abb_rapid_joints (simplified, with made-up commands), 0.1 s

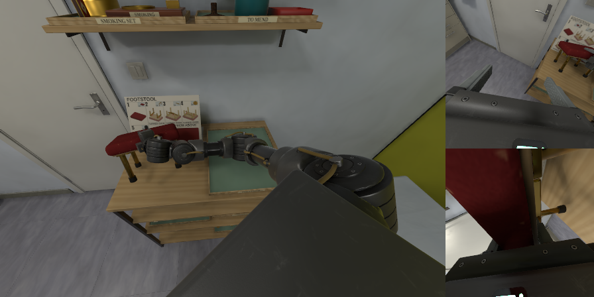R joints 54 23 -68 101 10 -72 -21, 702 -106 1040, 92 4 -40, -40 14 -91, 50. L joints 1 108 27 138 -55 -6 -47, 475 392 1265, 79 -17 -59, -27 -96 -9, 110. Torso joints 791. Base. Head -41 46. Camera 113 -53 1487, 52 -45 -72, -66 -76 0
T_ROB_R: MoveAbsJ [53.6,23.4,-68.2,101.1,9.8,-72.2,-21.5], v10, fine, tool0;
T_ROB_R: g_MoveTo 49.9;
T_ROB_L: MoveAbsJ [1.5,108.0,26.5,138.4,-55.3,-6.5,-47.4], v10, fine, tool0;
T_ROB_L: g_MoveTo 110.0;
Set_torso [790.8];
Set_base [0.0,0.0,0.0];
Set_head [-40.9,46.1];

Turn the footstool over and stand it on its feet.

T_ROB_R: MoveAbsJ [64.4,24.8,-93.3,100.4,32.4,-71.4,-23.1], v1500, fine, tool0;
T_ROB_R: g_MoveTo 39.7;
T_ROB_L: MoveAbsJ [2.1,107.7,26.4,138.7,-55.8,-6.4,-47.3], v30, fine, tool0;
Set_base [0.1,0.0,0.0];
